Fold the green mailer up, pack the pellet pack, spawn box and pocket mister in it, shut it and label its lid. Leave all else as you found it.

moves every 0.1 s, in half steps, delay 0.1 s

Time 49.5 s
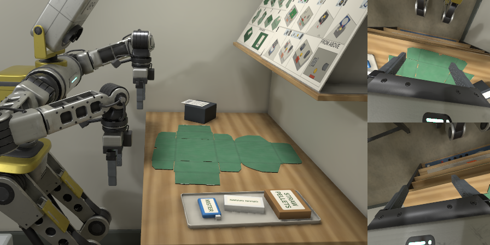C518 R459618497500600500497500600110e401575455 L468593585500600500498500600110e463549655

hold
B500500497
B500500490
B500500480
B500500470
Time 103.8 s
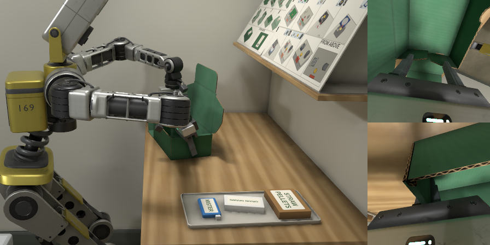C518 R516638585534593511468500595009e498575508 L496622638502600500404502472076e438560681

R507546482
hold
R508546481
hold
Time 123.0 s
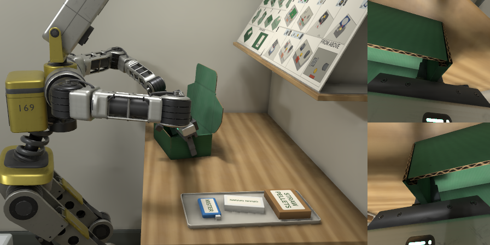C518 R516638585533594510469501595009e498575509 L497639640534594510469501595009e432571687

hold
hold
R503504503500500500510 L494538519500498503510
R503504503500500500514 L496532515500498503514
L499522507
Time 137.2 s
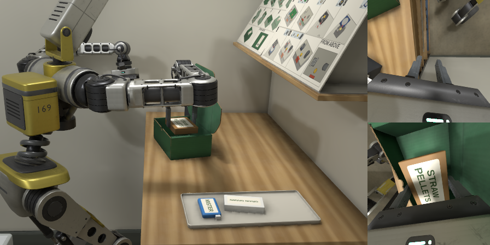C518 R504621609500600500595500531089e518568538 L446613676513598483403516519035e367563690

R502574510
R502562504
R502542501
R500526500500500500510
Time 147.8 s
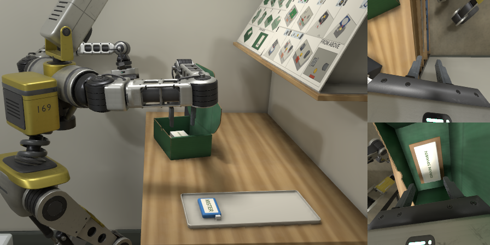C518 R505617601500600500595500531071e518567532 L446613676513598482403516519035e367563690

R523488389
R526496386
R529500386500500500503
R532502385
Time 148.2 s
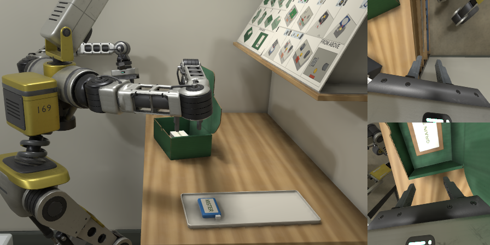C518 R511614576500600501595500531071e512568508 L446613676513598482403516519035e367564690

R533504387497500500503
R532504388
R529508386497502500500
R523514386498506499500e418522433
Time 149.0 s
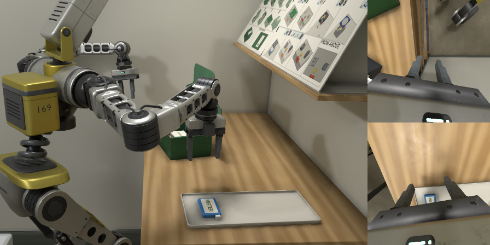C518 R521620526500600501597500523075e478577472 L446613676513598482403516519035e367564690

R505532392497516500500e425514474
R506534400499512502500e443508483
R507536411500508500500e452504488
R507532427e468502494
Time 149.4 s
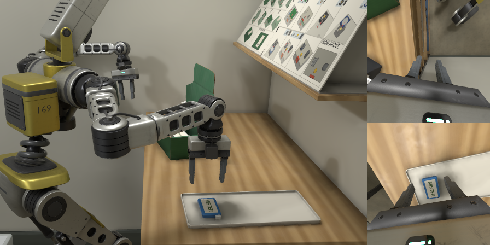C518 R522627503500600501599500513075e462579466 L446613676513598482403516519035e367564690

R506526447498502499500e481502497
R505514473e493502499
Re496500499
hold
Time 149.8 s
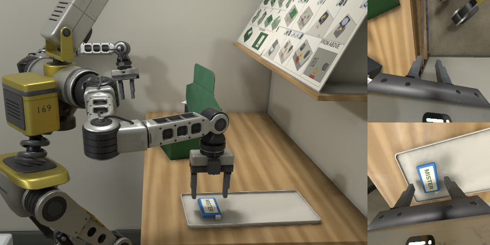C518 R523632493500600500599500512075e457580465 L446613676513598483403516519035e367564690

hold
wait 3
R500500503
hold
hold
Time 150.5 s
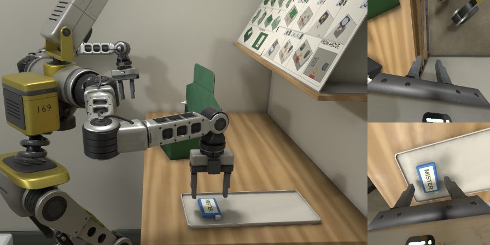C518 R523632494500600500599500511075e457580465 L446613676513598483403516519035e367564690

hold
R502508501
R502518501500498500500
R500526500
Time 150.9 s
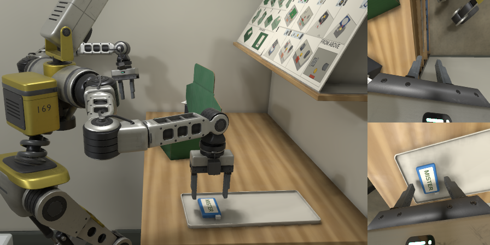C518 R523633494500600500599500512075e457580465 L446613676513598483403516519035e367564690

R500530500
R500528500e502508501
R500524500e502508501
Re502504501
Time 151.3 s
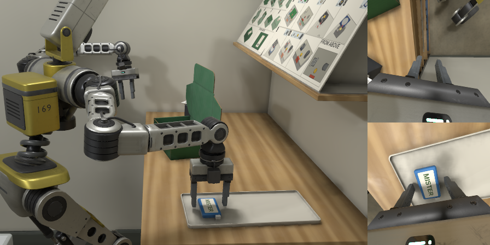C518 R524639494500600500599500512075e457580465 L446613676513598483403516519035e367564690

R498504499
hold
R500500500500500500492
hold
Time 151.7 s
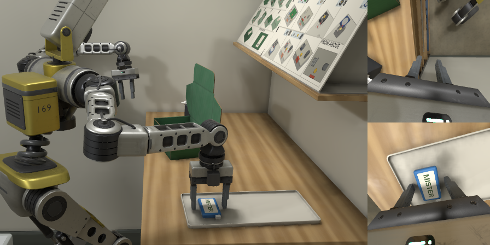C518 R523640494500600500599500512075e457581465 L446613676513598483403516519035e367564690

hold
hold
R500500500500500500487
hold
R500500500500500500491
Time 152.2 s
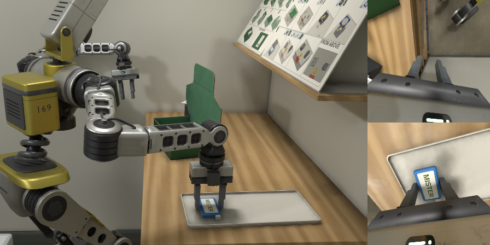C518 R523640494500600500599500512054e457581465 L446613676513598483403516519035e367564690

hold
hold
hold
R500482503
R499462510500500500490
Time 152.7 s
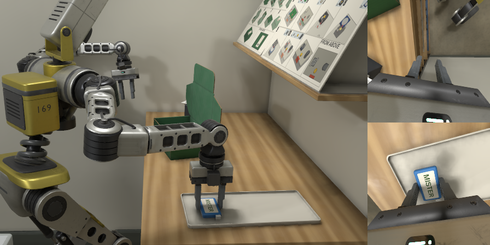C518 R523640494500600500599500512051e457581465 L446613676513598483403516519035e367564690

R497452529500496500500
R494452553500494500500e520498504
R494456581500492500500e538502508
R493462601500490500500e560494516
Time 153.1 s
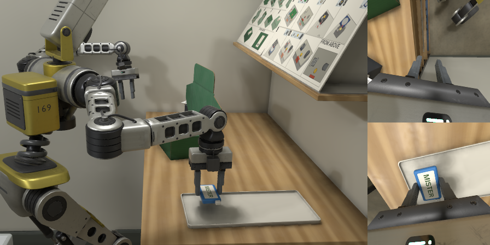C518 R523631500500600500599500515051e459580465 L446613676513598483403516519035e367563690

R489466612500490503500e571492521
R490466614502490501500
R491466613500488500500
R490468614500488500500
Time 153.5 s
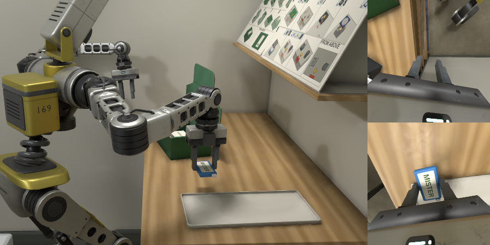C518 R521622524500600500598500522051e474578470 L446613676513598483403516519035e367564690

R487470615502490501500
R485474613502492501500
R480482614502494501500
R474490614
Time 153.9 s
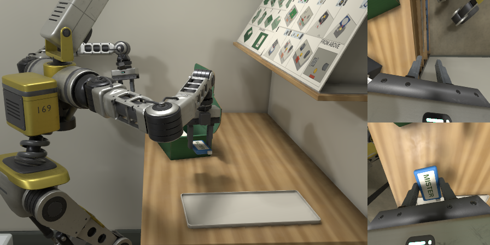C518 R518616549500600499595500530051e494574483 L446613676513598483403516519035e367564690

R471496614e567476594
R468498615
R468498615
R471502614
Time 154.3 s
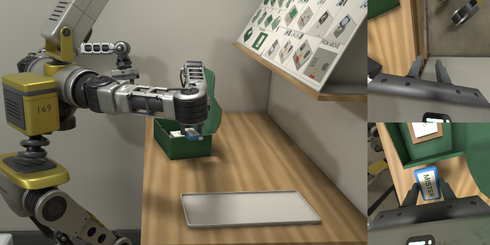C518 R511614575500600499595500531051e510569504 L446613676513598483403516519035e367564690

R474506614
R479512611
R488528595e512498591
R495542574e504502569
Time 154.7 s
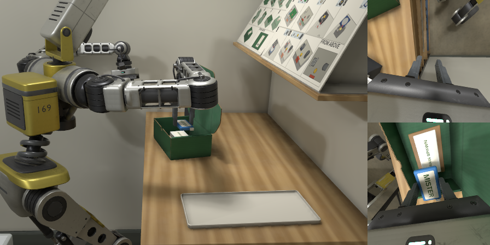C518 R505616600500600499595500531051e518566529 L446613676513598483403516519035e367564690

R501550545e502516541
R502552523e502524520
R502540507e500514506
R502526501501498498510e500508503
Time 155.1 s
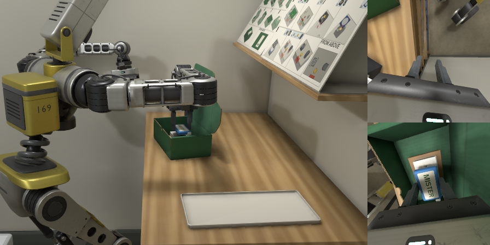C518 R505626611500600500595500531051e518569541 L446613676513598483403516519035e367563690

R502512501500498500504
R501504498
hold
R500498500500500500510
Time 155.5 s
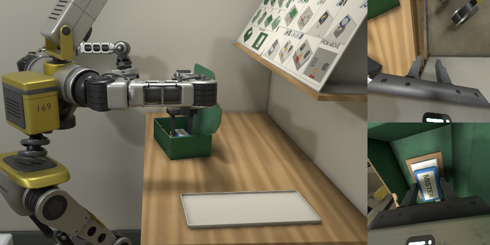C518 R505629612500600500595500532055e518570541 L446613676513598483403516519035e367563690

R500498500
hold
hold
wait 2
R500484500 L500500500500496500500
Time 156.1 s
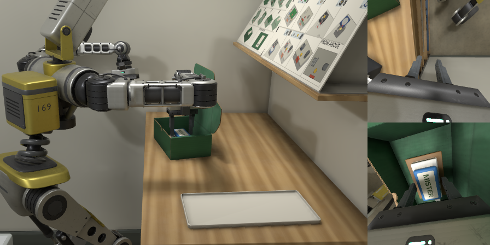C518 R505629612500600500595500532065e518570541 L446613676513598483403516519035e367563690

R498468499500500500495 L497500500499490502500
R497462497 L494498500497480503500
R497464497500500500494 L493498499496466505500
R495470496 L492496501495454506500
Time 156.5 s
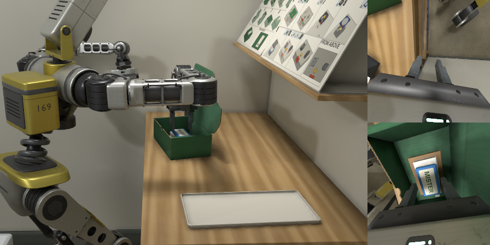C518 R504624611500600500595500531060e518568541 L445613676513598483402515510035e366563690

R494474495500500500494 L489496501494446508500
R494478495 L490496499492442509500
R494478495500500500494 L490498499492442509500
R494478495 L487498500494444508500
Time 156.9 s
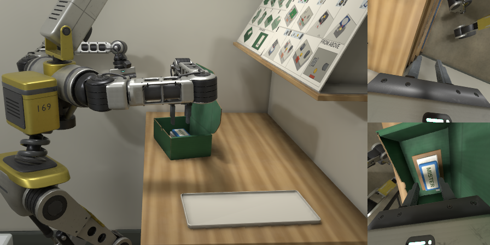C518 R503618610500600500595500532049e518566540 L443612676514598484405509471035e363562690

R494478498500500500497 L487496500494446508500
R494482498 L492496501494452508500
R495486496 L494498500496462507500
L496498499499480504500
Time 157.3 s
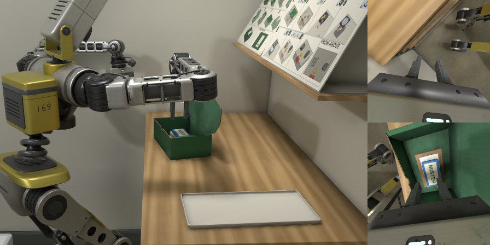C518 R502613610500600500595500532040e518564539 L441611676515598485424502435035e361562690

R500498500
hold
hold
B500500496
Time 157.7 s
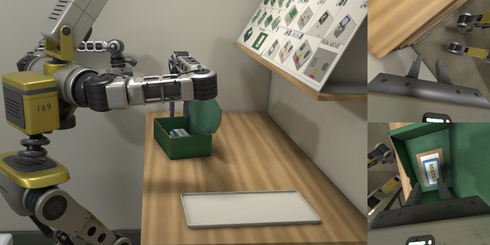C518 R502612609500600500595500532040e518564539 L440611675515598486430500429035e361561690

B500500486
B500500471
R501500498500502500500 L503500500 B500500457
R503500497 B500500446
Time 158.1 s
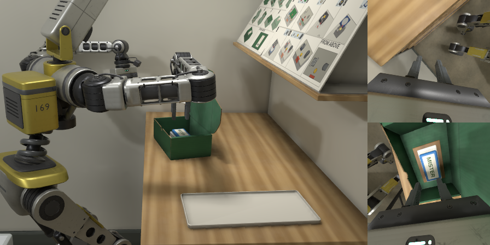C518 R504612603500600500597500525040e517564534 L447611673514598485426500433035e366561691

B500500437
B500500432
L501500498 B500500430
B500500432
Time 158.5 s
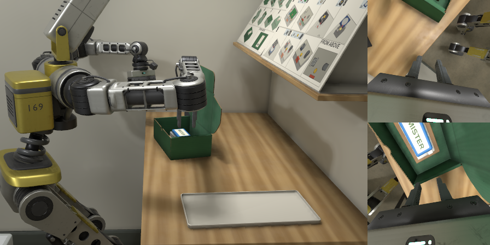C518 R509612580500600500600500505040e508564512 L467611660510598482414500449035e390561694

B500500437
B500500446
L499500502 B500500457
B500500470
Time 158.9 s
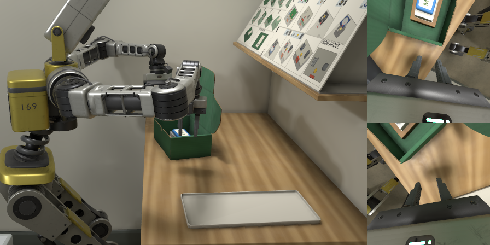C518 R509612559500600500599500487040e495564491 L483611646507598481406500466035e415561693

R499500502 L499500502 B500500485
R500500503 L497500503
hold
hold
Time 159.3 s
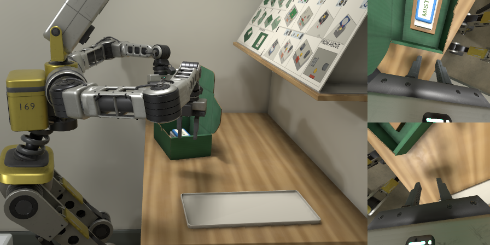C518 R509612555500600500599500483040e490564485 L485611643506598481405500470035e421561692

hold
R518480510508484499500 L508480522
R537458521517466501496 L517460548497500500500
R552442528524454502500 L524446565496500499500
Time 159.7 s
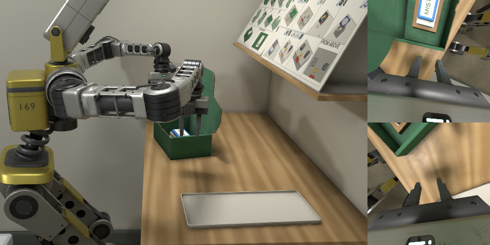C518 R512609557500600505600500492040e491563486 L486608646506598480405500470035e421561692

R564436533526448501500 L533442572
R574442536518456500500 L551446567
R581454540510468501500 L566456556504498501500
R581472537501482498500 L574472539507498504500
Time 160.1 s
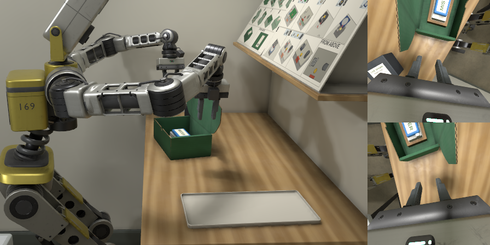C518 R526596564494598519597501525036e493562492 L495596661507597479405500469035e422558691

R569486530495492496500 L570486523509500502500
R541494516494498498500 L543496511
hold
L501500498503500500500
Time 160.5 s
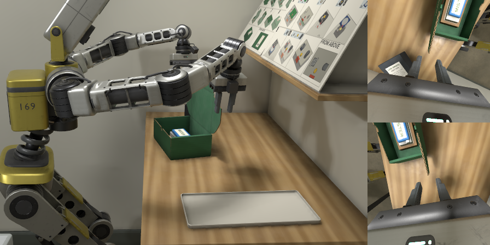C518 R538593570493598517595501531036e497559507 L507593666505598482405499469035e434555683

L501500498
hold
hold
hold
hold
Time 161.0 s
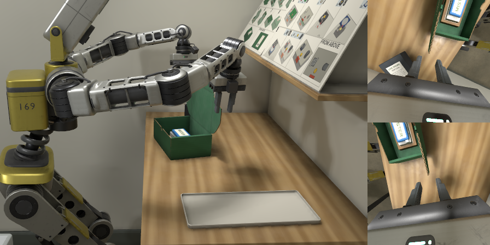C518 R538593570494598516595501531036e497559507 L507593665505599484405500469035e435555683

L502500501
hold
L500500500
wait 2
R495504512 L503504490
R491508526 L508508475
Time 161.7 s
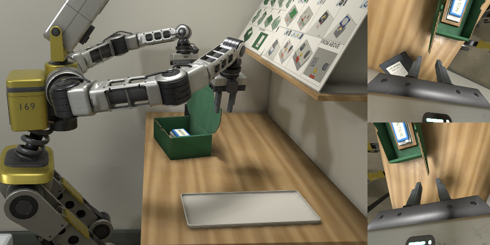C518 R538593570494598516595501531036e497559507 L507593666505599484405500469035e435555683

R489512535 L511510465
R486512538 L513510463
R489510535 L511510465
R491508529500500500489 L509508471500500500490e512496489
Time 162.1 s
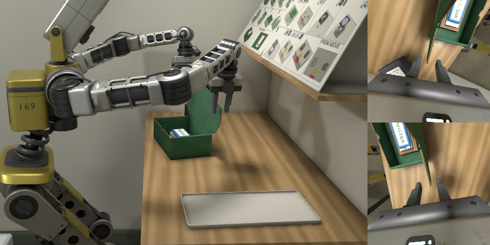C518 R536595576494598516595501531036e498559511 L509595659505599484405500469035e437556681

R496504515 L504506485e505494494
R499502504
hold
R500500500500500500485 L500498500498500499485
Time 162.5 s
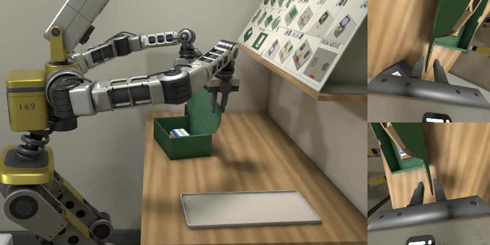C518 R535596580494598516595501531025e498560514 L511596655505599484405500469025e439555679

hold
R500500500500500500490 L500500500500500500490
hold
R497500500500502500500 L498500499500498500500
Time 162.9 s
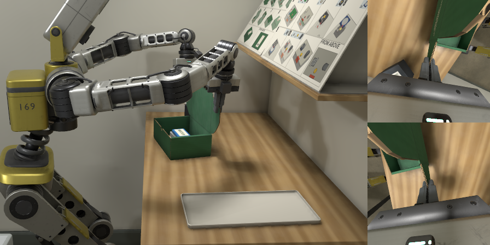C518 R535596580494598516595501531002e498560514 L511596655505598483405500469002e438555680

R493500499500514500500 L495500496500486500500
R487500500500528500500 L490500494502472501500
R482500500500540500500 L485500490502460501500
R479500500500548500500e497490479 L483500489499452502500
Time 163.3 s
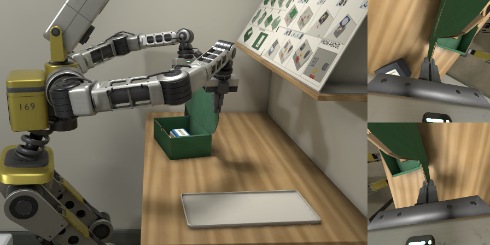C518 R533596580496598517598500520002e498560512 L509596655507598484409500459002e437555681

R477500502500552500500e496488481 L483500486499448502500
R478500505500552500500e498492487 L485500484499446502500
R478500508499552502500e496490492 L486500483499446502500
R479500509499552502500 L487500481499448502500
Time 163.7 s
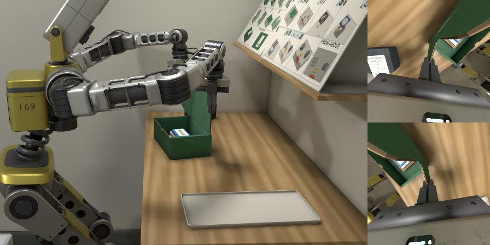C518 R529596580503598517598500482002e497558507 L506596652513598488431500428002e432553684

R480500512500552500500 L488500480500448500500
R480500512500554500500 L491500479500446500500
R481500513499554502500 L492500478499446502500
R484500515499552502500 L495500478499448502500
